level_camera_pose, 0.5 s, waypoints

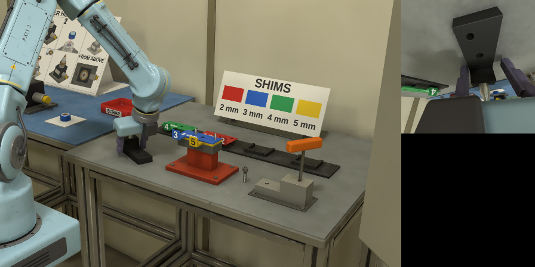R -147 498 1240, -17 95 27, -85 0 -53, 55. Base. Camera 522, 1 35 94, 100 -2 0
R463625560483595527415500447055 B500500500

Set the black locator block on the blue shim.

R463625560484595527415500448015
